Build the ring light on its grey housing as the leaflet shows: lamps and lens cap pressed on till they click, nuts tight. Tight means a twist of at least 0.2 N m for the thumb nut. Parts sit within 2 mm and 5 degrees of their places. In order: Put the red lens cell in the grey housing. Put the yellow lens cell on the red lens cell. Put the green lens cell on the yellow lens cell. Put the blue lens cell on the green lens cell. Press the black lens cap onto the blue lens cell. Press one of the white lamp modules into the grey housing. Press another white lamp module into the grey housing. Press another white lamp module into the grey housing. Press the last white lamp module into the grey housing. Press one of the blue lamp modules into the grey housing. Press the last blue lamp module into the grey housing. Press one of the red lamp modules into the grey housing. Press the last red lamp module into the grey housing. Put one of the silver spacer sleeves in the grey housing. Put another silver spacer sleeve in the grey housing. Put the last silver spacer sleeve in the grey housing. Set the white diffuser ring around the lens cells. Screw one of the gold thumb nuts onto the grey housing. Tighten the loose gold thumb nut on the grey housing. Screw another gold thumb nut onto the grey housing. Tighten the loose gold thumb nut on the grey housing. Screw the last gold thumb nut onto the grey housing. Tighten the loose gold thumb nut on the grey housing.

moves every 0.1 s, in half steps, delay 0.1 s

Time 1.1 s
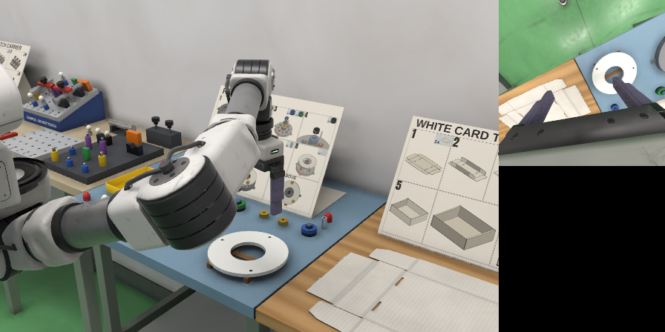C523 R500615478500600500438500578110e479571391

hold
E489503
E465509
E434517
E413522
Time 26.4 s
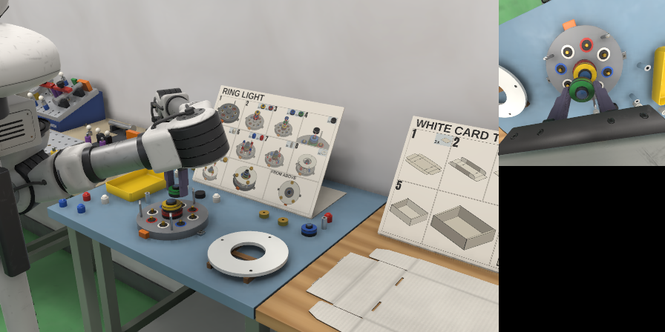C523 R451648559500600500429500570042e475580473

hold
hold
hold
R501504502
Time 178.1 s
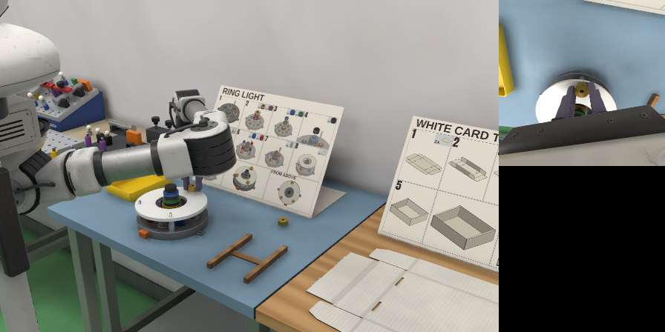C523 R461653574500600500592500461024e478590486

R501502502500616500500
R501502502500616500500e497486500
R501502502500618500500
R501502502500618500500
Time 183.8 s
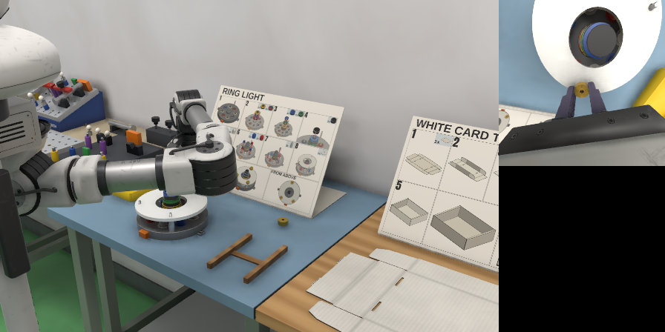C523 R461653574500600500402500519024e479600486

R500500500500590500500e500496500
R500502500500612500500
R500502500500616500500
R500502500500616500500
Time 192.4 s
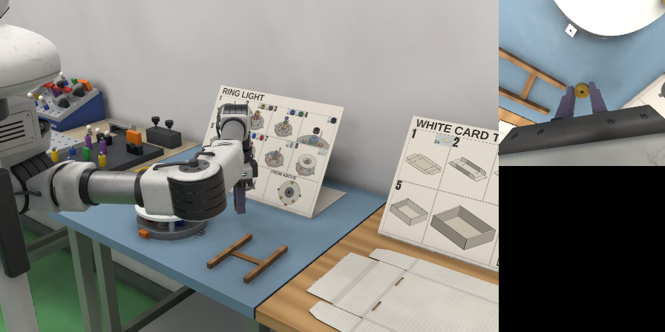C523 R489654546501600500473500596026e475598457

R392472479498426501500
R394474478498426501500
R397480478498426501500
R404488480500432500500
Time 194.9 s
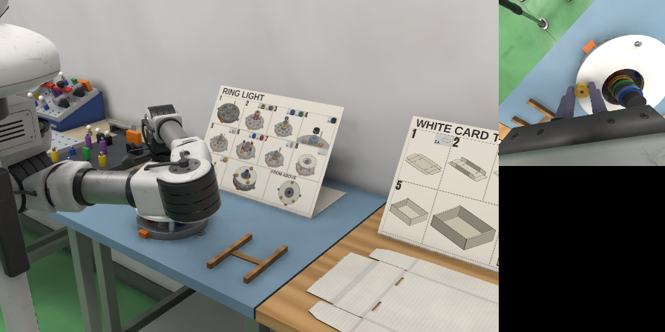C523 R450652539500600500470500596026e472595452

R498506501501612502500e497488497
R498506501501612502500
R498506501500614500500
R498506501500614500500
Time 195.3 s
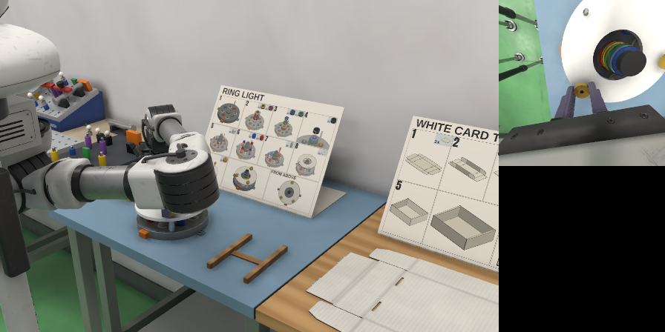C523 R450652539500600500548500588026e472591452

R497506500501614502500
R497506500501612502500
R497506500501612502500
R497506500500614500500e496478501
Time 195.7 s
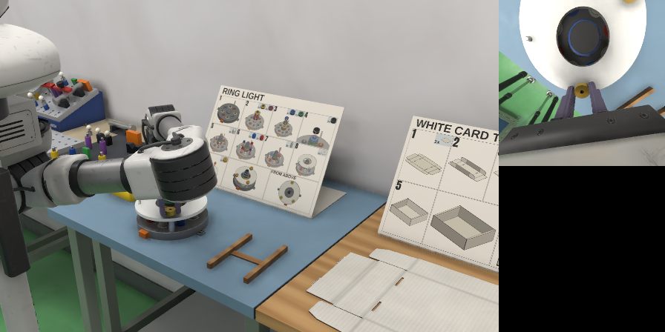C523 R450652539500600500596500526026e471585452

R497506500500614500500
R497506500500612500500
R497506500501612502500
R497506500501614502500
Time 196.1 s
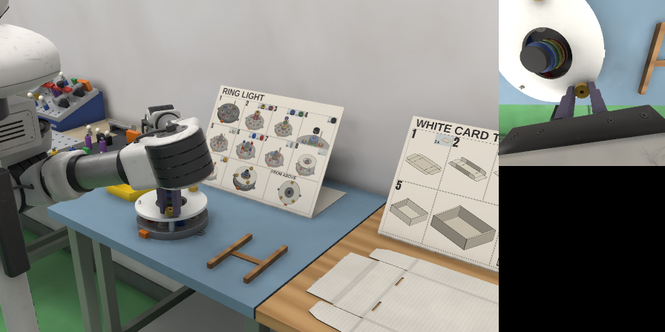C523 R450652539501600500586500449026e469580452

R496506501500614503500e497484505
R496506501498612501500e507512505
R496506501500612500500
R496506501501612502500e497490503
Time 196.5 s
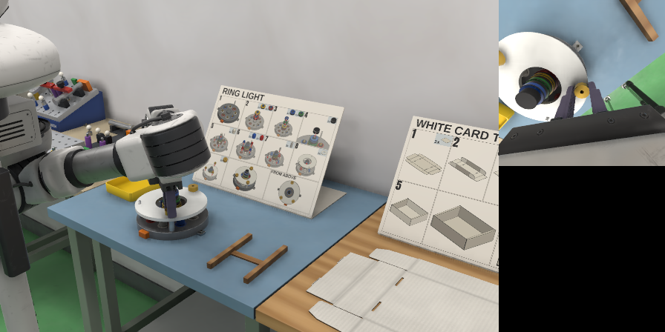C523 R450652539501600500523500403026e468577453

R496506501501614502500e503510500
R496506501501614502500e506518500
R496506501501606502500
R496506501501568502500
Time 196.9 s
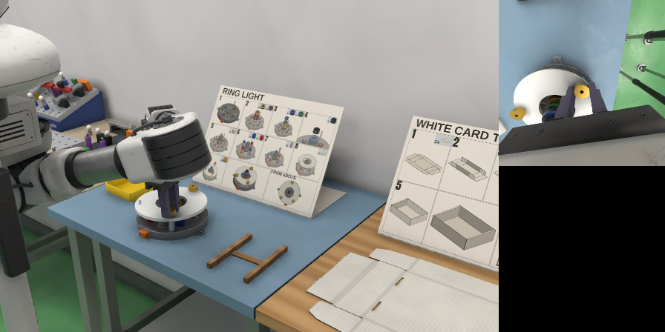C523 R450652539501600500446500416026e469577452

hold
R496506501500506503500
hold
hold
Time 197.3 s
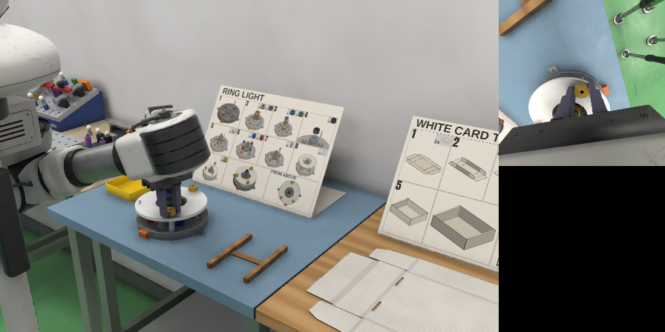C523 R450652539501600500423500436026e468575453

R496506501501500502510
R496506501501500502509
hold
hold
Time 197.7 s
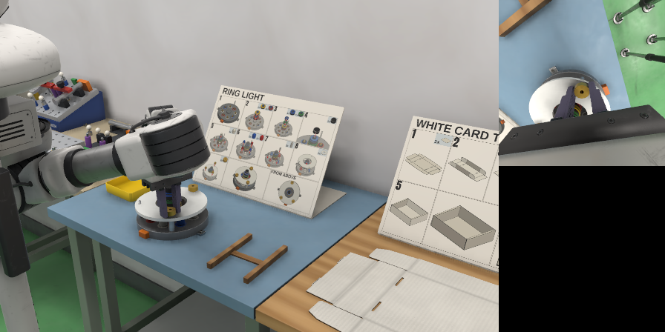C523 R450652539500600500423500436029e468576452

R500502500500492500500
R500500500500452500500
R500500500500410500500
R501500502500388500500
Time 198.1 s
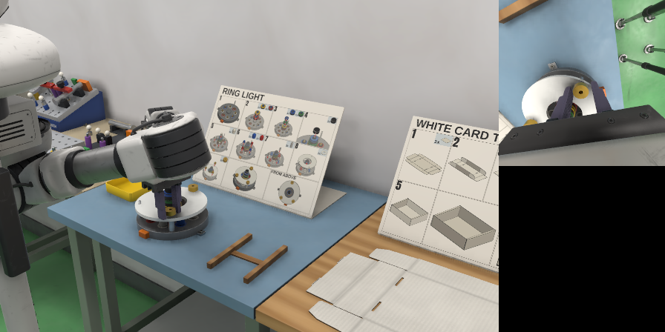C523 R449653539500600500439500421035e468577453

R502500499499384498500e509532498
R500498500499384498500
R500500500500384500500
R501500502500384500500
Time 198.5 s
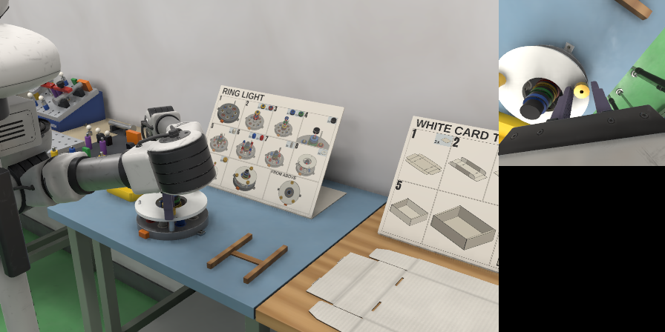C523 R450653539500600500517500401035e470583452

R500500500500384500500
R500498500500382500500
R500500500500382500500e506532500
R500500500500384500500
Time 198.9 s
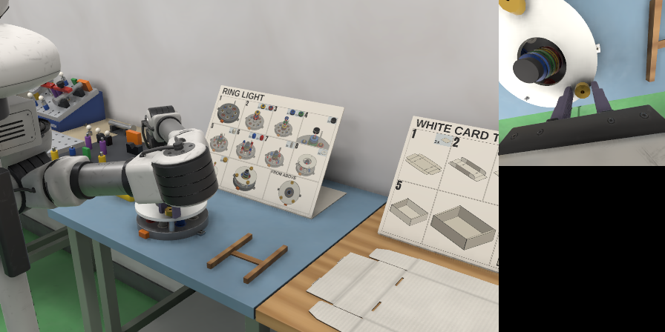C523 R450653539500600500585500447035e471588452

R500500500499384498500
R502500499499384498500
R500500500500382500500
R500500500500382500500
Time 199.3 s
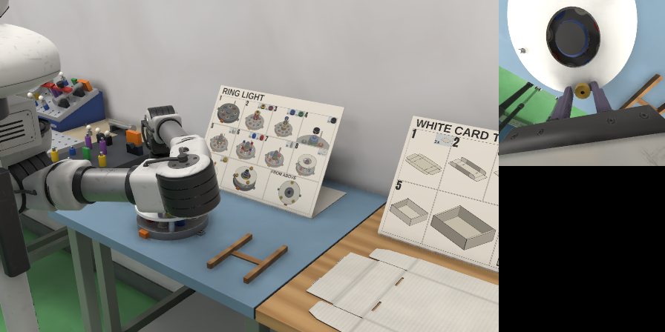C523 R450653539500600500596500527035e472593452

R500500500500384500500
R500500500500384500500
R502500499500384500500e501524502
R502500499499384498500
